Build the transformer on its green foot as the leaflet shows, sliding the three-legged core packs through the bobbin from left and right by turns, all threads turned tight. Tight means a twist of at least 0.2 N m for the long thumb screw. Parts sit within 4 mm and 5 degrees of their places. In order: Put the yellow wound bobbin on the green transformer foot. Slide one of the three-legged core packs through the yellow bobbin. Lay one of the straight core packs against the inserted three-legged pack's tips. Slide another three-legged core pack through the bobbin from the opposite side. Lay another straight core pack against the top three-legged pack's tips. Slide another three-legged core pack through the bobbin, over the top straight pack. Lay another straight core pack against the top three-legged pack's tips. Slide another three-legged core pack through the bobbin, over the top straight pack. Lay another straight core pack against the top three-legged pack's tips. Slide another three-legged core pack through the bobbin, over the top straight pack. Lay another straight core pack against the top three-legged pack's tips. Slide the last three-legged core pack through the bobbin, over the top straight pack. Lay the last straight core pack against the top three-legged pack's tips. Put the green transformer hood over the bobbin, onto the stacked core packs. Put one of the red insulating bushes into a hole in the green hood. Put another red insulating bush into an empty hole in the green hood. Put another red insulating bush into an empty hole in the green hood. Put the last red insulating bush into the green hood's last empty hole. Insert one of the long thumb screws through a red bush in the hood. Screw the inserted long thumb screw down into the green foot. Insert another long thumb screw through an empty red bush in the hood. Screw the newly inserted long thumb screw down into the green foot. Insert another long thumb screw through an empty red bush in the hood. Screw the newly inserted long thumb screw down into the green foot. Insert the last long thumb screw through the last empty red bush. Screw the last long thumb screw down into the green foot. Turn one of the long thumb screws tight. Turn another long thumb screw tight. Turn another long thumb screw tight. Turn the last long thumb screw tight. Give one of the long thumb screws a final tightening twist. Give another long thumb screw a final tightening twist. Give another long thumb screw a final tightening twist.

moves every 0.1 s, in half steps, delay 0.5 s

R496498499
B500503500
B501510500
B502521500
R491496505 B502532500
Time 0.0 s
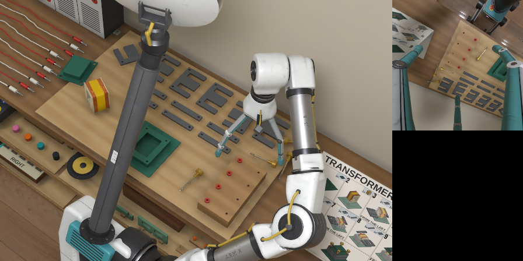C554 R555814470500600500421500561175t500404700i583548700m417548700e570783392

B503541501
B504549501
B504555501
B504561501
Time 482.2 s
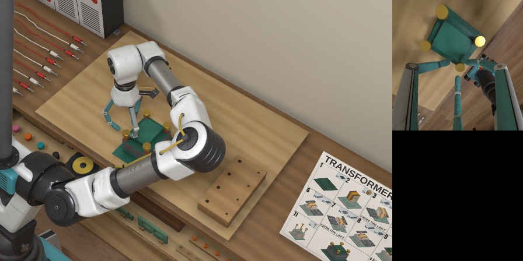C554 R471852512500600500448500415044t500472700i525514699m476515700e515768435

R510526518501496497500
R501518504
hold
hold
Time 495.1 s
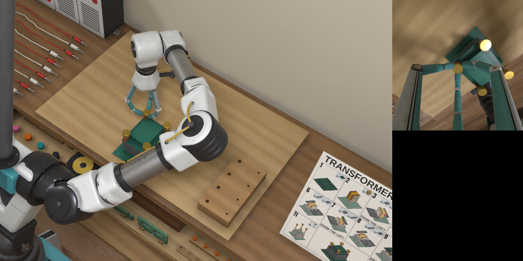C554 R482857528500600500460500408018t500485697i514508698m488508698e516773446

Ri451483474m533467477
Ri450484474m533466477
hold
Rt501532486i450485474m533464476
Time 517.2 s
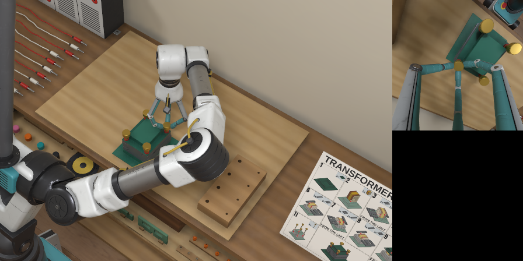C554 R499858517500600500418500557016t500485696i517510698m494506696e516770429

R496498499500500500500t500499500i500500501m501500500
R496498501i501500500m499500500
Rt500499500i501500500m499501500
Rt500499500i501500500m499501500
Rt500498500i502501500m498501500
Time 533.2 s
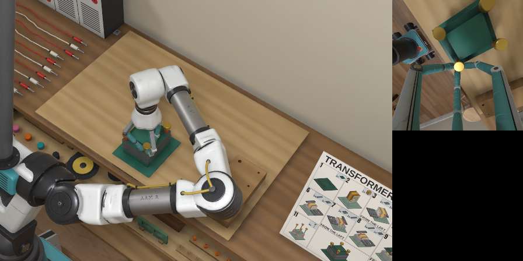C554 R484858493500600500599500488014t500486696i515513698m494503696e527792417

hold
R494496508502508499500
R495496510502516499500m531484482
R495496510502522499500
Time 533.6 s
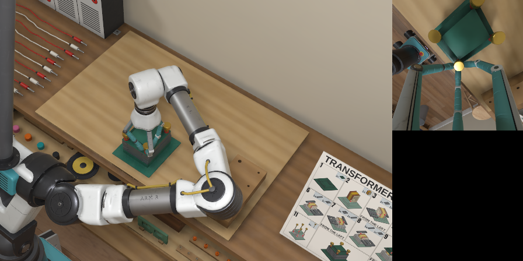C554 R484858493500600500597500474015t500486696i518511699m495505696e527792418

R495496510500522500500
R496496512501516502500
R496496512i457466473m529483483
hold
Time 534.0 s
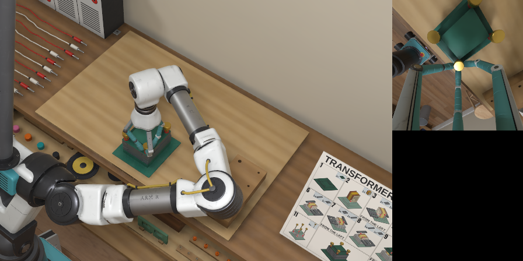C554 R483858493501600500596499471015t500486696i518511699m495505696e527792418

R496496512502502499500
hold
hold
R496498501500500500500t501528488i456467473m527482483
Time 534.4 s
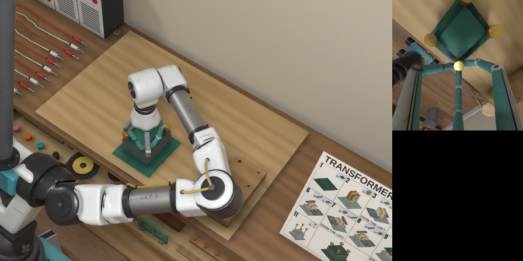C554 R483858493500600499592499461015t500487696i520509699m497506696e527791418

hold
hold
Rt501528488i455468473m526482484
R497498499500500500500
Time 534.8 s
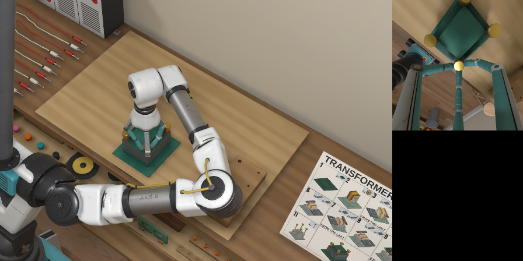C554 R483858493501600499592499461015t500487696i520510699m497506696e527791418

hold
R496498501t501528488i454469473m525483485
Rt501529488m524483486
R497498499t501529488
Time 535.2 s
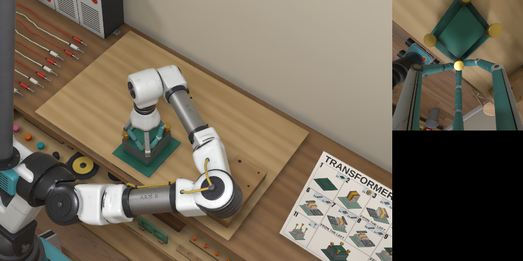C554 R483858493501600499592499461015t500487696i520509699m497505695e527791418

R497498499500500500500t502528488m523483486
Rt502528488
Rt500530487i464474478m531479479
Rt500528488i474479483m532486481
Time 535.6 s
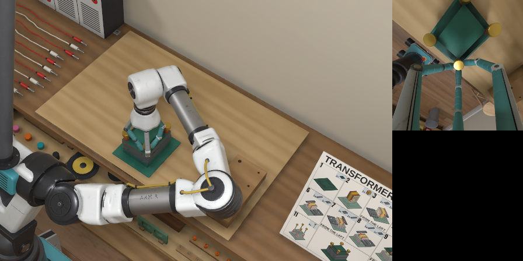C554 R483858493501600499592499461015t500486696i520509699m497505695e527791417

hold
Rm531486481
Rt500526488i476479483m530487482
Rt500516493i487486491m519494490
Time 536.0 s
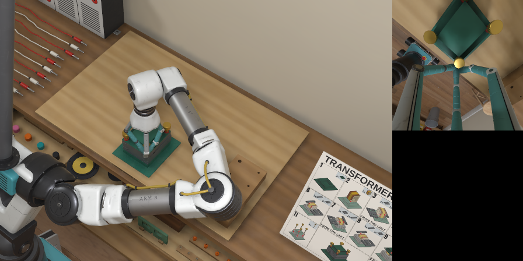C554 R483859491501600499592499461000t500491695i498505692m499497693e527792416

Rt500496501i509499502m496507502
Rt500482504i525508506m480517506
Rt500481504i526509507m478518507
Rt500484503i520505504m483512504
Rt500495501i511499502
Rt500497500i505499500m496501500
R497498499500498500500t500499500
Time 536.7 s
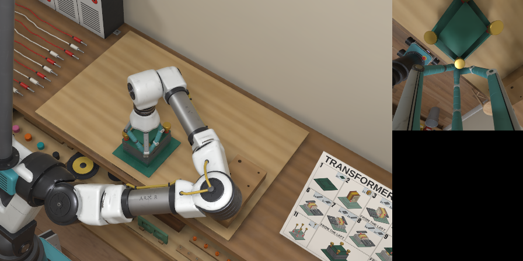C554 R483858492501600499592499461010t500485697i504511695m494504695e527792417

R495496504503484501500t500501500i500501500m498500500
R492492509503466501500t500501500i499500500
R494492508503454501500t500501500m500499500
R496496506500452500500
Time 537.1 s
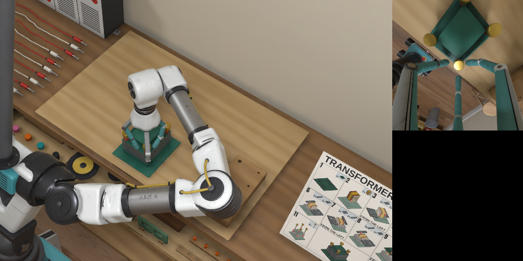C554 R483858493501600499592499461046t500470699i526514700m476516700e527792417

R498498501500464500500
Rt500502500i497499500m502498500
Rt500505500i495498500m504497500
Ri495497500m504497500
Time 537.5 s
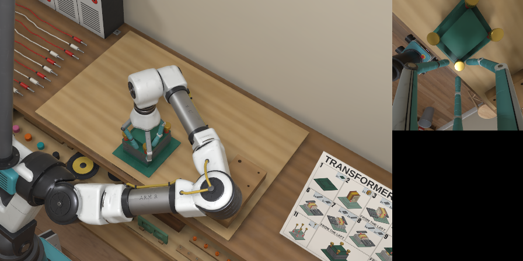C554 R483858494500600501597500476047t500470699i526515700m474516700e527792417

Ri496497499m504497499
Rt500514496i482489494m518490494
Rt500524492i470482488m530483488
R496498499t500518494i473484489m523487491
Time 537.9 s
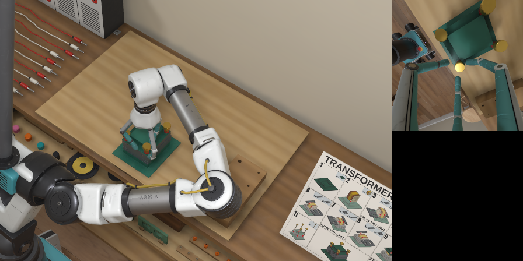C554 R483858494500600501600500491041t500473699i523514700m476514700e527792417

Rt500521491i462478481m528485486
Rt500526488i455474475m533482481
hold
hold
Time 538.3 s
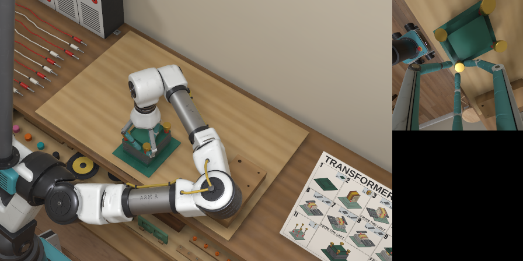C554 R483858494500600501600500491019t500486696i518511699m490505696e527792417

Rt500524490m533484482
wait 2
R494496500500510500500
R494496502500520500500e502506499
R494496502500528500500
R492496503500528500500
R492496503500520500500
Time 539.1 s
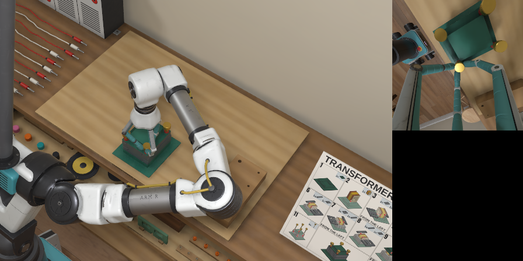C554 R483858494500600501600500491016t500487695i518511699m491504695e527792417

hold
hold
Rt500523490i454476475m533482481
hold
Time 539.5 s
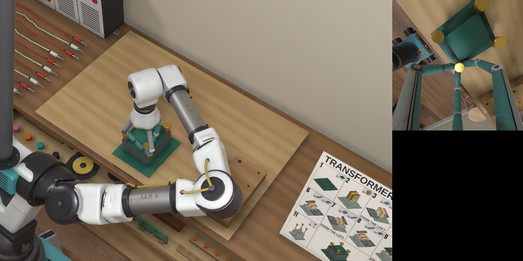C554 R483858494501600501598499479016t500487695i519510699m492505695e527792417

R494496502498502501500
R495496504498508501500
R495496504501516502500i453477475
R493496504501522502500
R493496504501522502500
R493496504500516500500t500522491i452479475m532480481
